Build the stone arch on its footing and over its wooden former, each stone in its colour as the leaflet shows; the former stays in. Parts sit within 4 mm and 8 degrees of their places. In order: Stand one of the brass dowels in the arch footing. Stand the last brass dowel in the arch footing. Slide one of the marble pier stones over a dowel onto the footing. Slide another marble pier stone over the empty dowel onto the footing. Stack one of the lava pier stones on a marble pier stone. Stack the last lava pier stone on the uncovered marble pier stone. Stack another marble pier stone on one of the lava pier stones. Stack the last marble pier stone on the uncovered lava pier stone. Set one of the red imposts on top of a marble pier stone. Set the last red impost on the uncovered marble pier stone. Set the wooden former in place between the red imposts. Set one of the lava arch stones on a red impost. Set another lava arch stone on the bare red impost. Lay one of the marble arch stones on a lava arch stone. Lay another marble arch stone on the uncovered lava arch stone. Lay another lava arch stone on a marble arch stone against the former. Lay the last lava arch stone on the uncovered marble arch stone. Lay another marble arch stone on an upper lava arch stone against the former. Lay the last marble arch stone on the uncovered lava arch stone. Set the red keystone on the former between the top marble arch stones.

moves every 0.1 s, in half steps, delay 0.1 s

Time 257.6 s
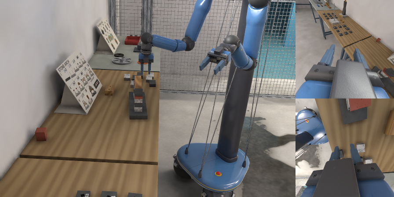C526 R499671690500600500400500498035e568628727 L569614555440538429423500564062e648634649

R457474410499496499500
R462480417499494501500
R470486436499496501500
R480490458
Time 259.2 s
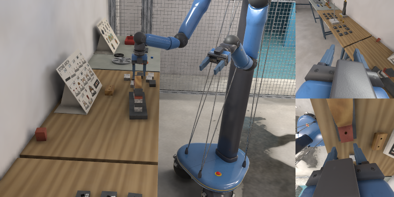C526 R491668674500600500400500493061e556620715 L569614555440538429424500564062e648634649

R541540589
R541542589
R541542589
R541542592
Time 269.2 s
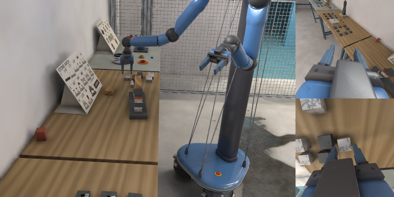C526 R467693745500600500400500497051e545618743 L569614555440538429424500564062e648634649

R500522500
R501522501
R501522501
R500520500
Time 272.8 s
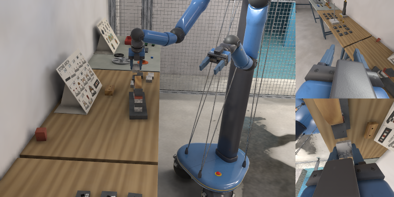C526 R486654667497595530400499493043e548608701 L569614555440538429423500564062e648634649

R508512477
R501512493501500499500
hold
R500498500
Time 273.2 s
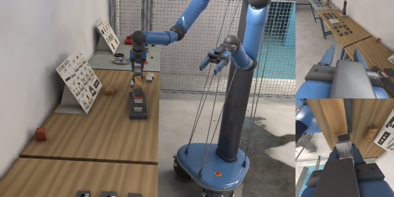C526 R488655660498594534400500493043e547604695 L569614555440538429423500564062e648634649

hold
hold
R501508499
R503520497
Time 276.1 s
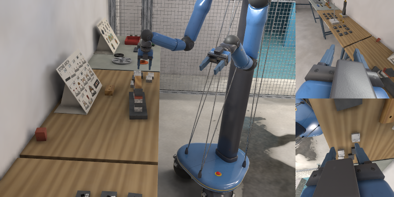C526 R498667703496599516400496498062e569629727 L569614555440538429424500564062e648634649

R523540593494504494500
R523540593493504499500
R523538593492502500500
R523538593490502501500
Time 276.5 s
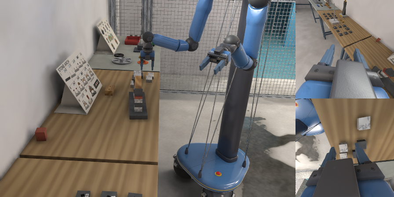C526 R503676724500599511400500501062e578632736 L569614555440538429424500564062e648634649

R520538593492504500500
R522538592492504500500
R522536586493502501500
R519532578494502500500
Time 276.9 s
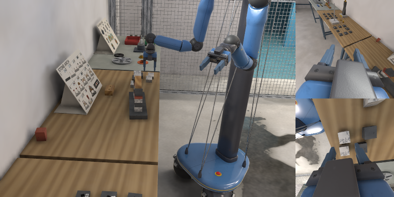C526 R508684745500600503400500503062e587633741 L569614555440538429424500564062e648634649

R513524561494502500500
R510516541
R506508520
hold
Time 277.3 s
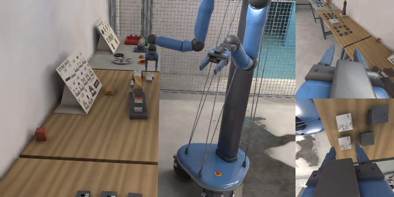C526 R511689757500600499400500504062e590634743 L569614555440538429424500564062e648634649

hold
R499498499500500500500
hold
R500500500
hold
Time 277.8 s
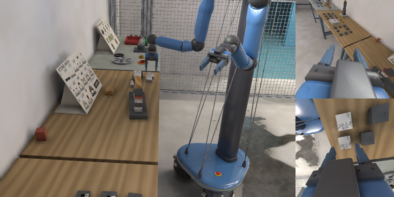C526 R511689757500600500400500504062e590634743 L569614555440538429424500564062e648634649

hold
R500510500
R499522499500502500500
R499536499
R499542499
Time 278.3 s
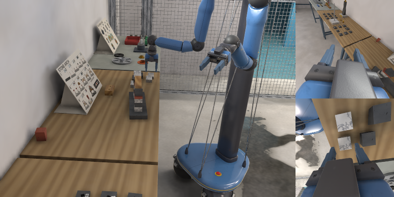C526 R511692757500600500400500505062e589634743 L569614555440538429424500564062e648634649

R499536499
R500526500
R500514500
hold
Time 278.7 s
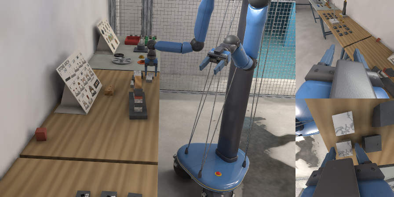C526 R510700756500600500400500505062e589634743 L569614555440538429424500564062e648634649

hold
R500498500500500500473
R501500501
hold
R500500500
hold
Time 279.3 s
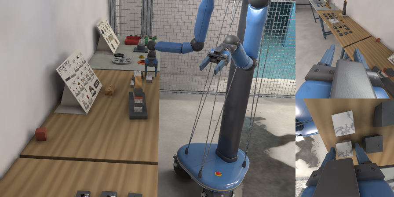C526 R511700756500600500400500505060e589634743 L569614555440538429424500564062e648634649

hold
hold
hold
R500484500
R500464497500502500500
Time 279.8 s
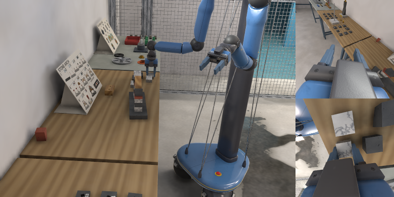C526 R510700756500600500400500505043e589634743 L569614555440538429424500564062e648634649

R499440487499508499500
R497422475499516499500
R494418455497528497500
R491424432497540494500
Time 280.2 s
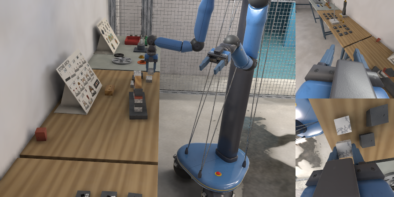C526 R510688754500600499401500511043e589634743 L569614555440538429423500564062e648634649

R488432418496550493500
R487440411494554494500
R484444408492556500500
R483446407490558504500
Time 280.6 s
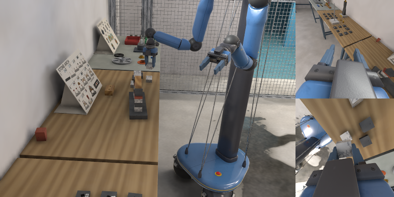C526 R508673737503600496411504545043e584633741 L569614555440538429423500564062e648634649

R486450404487560504500
R484452402486560503500
R483454401486562500500
R483456398483562497500
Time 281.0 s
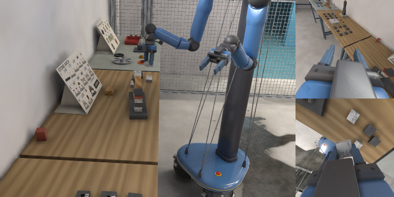C526 R505662716496599488439507579043e580632738 L569614555440538429423500564062e648634649

R484458397482560493500
R484460397483560489500
R484464397486562483500
R485466395487562479500
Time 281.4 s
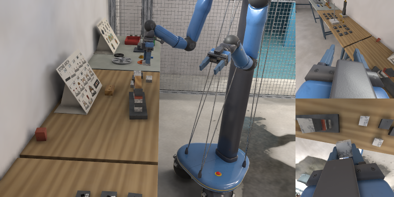C526 R501654694494598479481519596043e572630732 L569614555440538429423500564062e648634649

R487470397491560477500
R487472397494560475500
R488476398498560473500
R487480400501558473500
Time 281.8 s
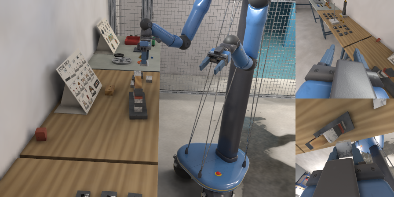C526 R498647671500597475529524593043e561625722 L569614555440538429423500564062e648634649

R487484397500560477500
R485486393499564482500
R485488393496564484500
R484492394493564484500
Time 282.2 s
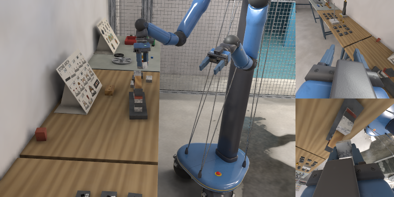C526 R495644649506596474571514569043e552615709 L569614555440538429423500564062e648634649

R484498394493564484500
R483506395494562483500
R484526411494554486500
R488544429496544490500
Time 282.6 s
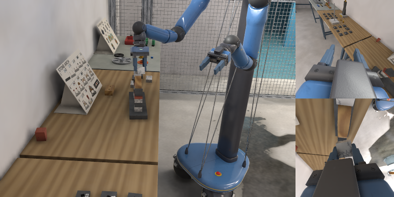C526 R492644625505595468596505528043e547605697 L569614555440538429423500564062e648634649

R493546459497526494500
R497536483499510499500
R499520499499504501500
hold
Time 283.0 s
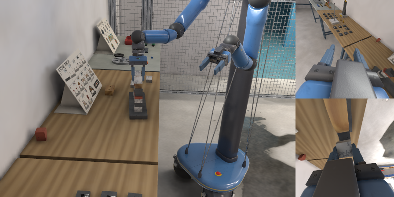C526 R490654615503594466600499507043e545600692 L569614555440538429423500564062e648634649

R500500503
hold
hold
hold
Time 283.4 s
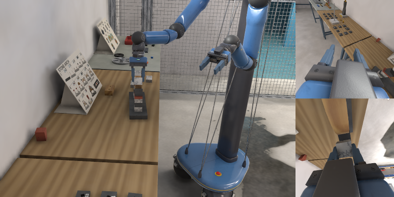C526 R490655615502594466600500506043e546600692 L569614555440538429424500564062e648634649

R503508503
R504518507
R506524508
R503524508
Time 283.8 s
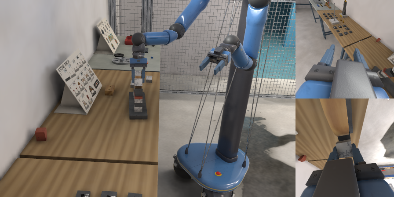C526 R491657616502594466600500507043e546601692 L569614555440538429424500564062e648634649

R500518506
R500512503500500500519
hold
hold
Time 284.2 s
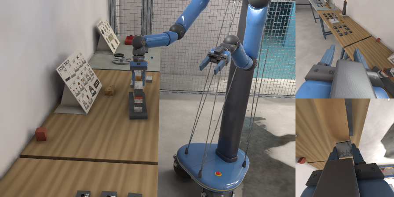C526 R491661617502594466600500506043e547602693 L569614555440538429424500564062e648634649

hold
hold
hold
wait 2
R500484503
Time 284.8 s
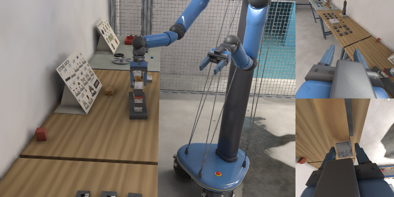C526 R491661617502594466600500507062e547602693 L569614555440538429424500564062e648634649

R500466508
R497458534499502499500
R496460564
R496468586497502500500
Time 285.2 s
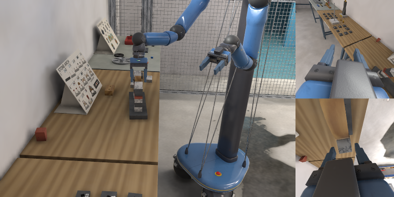C526 R491656620502594465600500506062e547605696 L569614555440538429424500564062e648634649

R495478599494502500500
R493488603496502499500
R492492605496502499500
R493496603496502499500
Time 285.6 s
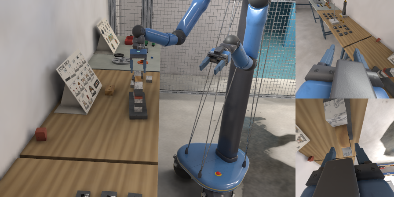C526 R489650641501593462600500504062e551615709 L569614555440538429424500564062e648634649

R493500603497502500500
R495504605497502500500
R495508605496502499500
R493512603496502499500
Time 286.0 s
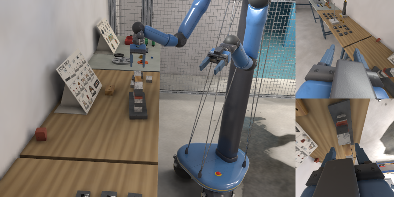C526 R488650664500591459600500502062e555622721 L569614555440538429424500564062e648634649

R493516603497504500500
R495520602497504500500
R495524599497502500500
R495528599497502500500
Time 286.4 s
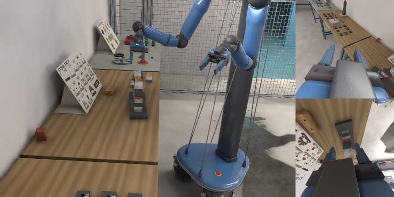C526 R486653687500590456600500500062e560626732 L569614555440538429424500564062e648634649

R495530599497502500500
R493534598497502500500
R493538595496502499500
R495542593
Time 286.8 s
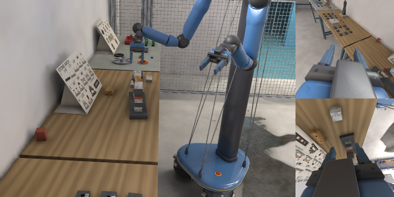C526 R485660709499589454600500498062e563628740 L569614555440538429424500564062e648634649

R495546593499504499500
R493550589497504500500
R493556583
R496564566500502500500
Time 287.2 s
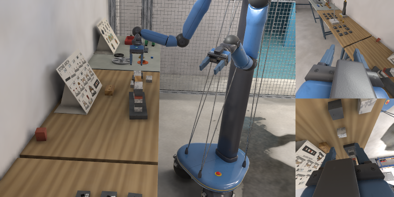C526 R483670729499587451600499496062e563628746 L569614555440538429424500564062e648634649

R499570547500502500500
R499558527
R500540511
R500520503
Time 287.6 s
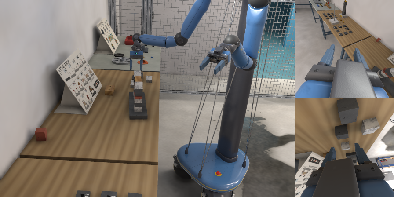C526 R483684740498587450600499496062e561626750 L569614555440538429424500564062e648634649

R501506501
R500500500
hold
hold
hold
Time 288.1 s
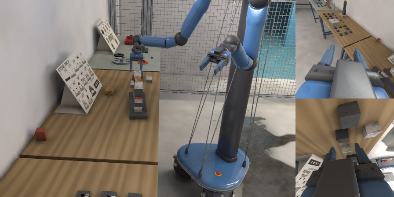C526 R483687741498587450600499495062e561626750 L569614555440538429424500564062e648634649

R499512499
R497528497499500501500
R497542497
R499550499
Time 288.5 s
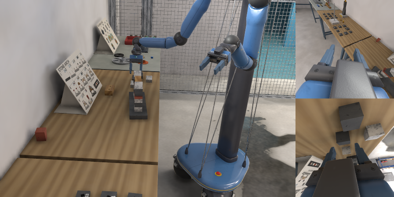C526 R482692740498587450600500495062e560626751 L569614555440538429424500564062e648634649

R500546500
R500534500
R500518500
hold
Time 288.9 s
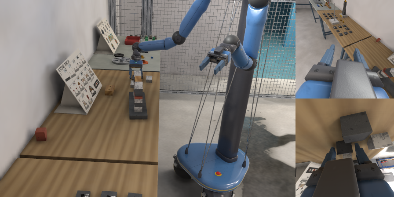C526 R482701740498586450600500495062e557625751 L569614555440538429424500564062e648634649

hold
R501498501500498500473
hold
R500500500
hold
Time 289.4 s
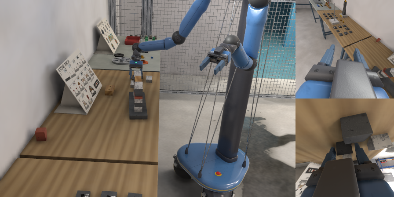C526 R482701740498586450600500496056e557625751 L569614555440538429424500564062e648634649

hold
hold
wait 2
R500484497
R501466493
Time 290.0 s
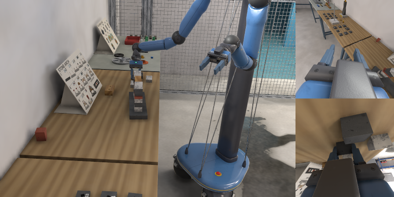C526 R482701740498586450600500496044e557625751 L569614555440538429424500564062e648634649

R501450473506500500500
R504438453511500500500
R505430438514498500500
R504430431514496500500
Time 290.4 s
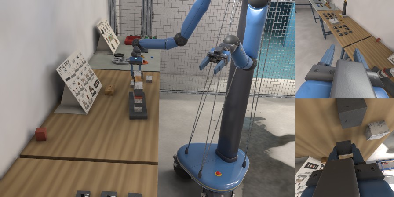C526 R482691735498589454600500496044e562627748 L569614556440538429423500564062e648634649

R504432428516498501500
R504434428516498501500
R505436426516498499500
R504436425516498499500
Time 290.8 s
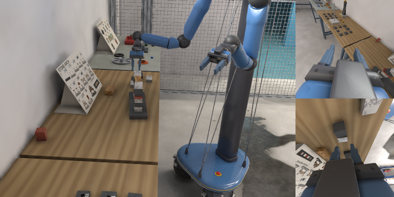C526 R484675719498594465600502498035e565628741 L569614555440538429423500564062e648634649

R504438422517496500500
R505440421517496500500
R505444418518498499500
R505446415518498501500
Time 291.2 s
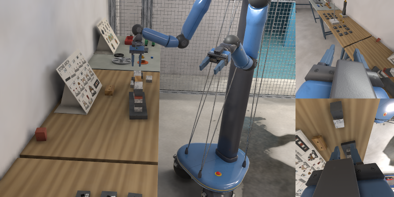C526 R485662702499598478600502500035e560626733 L569614555440538429423500564062e648634649

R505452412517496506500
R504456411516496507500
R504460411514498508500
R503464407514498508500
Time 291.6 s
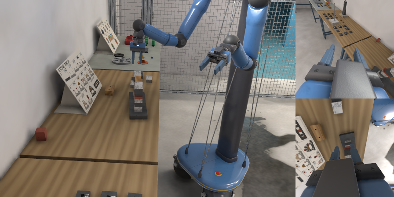C526 R486651682496600492600505503035e555621721 L569614555440538429423500564062e648634649

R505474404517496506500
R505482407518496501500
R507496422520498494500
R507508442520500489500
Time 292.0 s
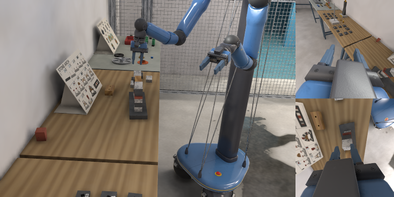C526 R487645662492600505599508506035e551613706 L569614555440538429423500564062e648634649

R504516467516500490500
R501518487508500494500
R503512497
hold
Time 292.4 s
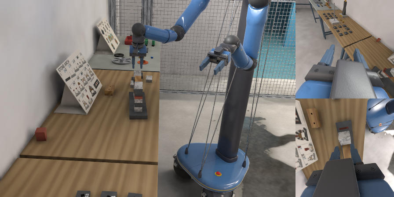C526 R488648653499599517600500506035e547605696 L569614555440538429423500564062e648634649

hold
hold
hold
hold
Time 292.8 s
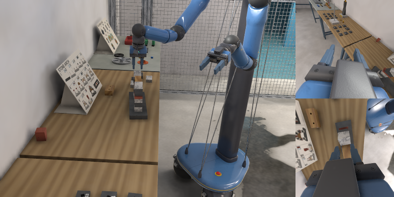C526 R488648653498599517600500506035e547605696 L569614555440538429423500564062e648634649

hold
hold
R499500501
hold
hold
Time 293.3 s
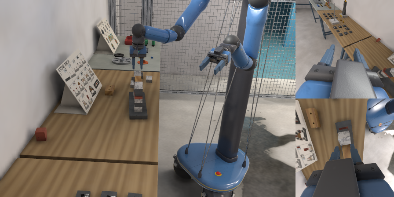C526 R488649653499599517600500506035e547605696 L569614555440538429424500564062e648634649

hold
R501502518497500500527
R502508538493502499500
R502514564487502501500
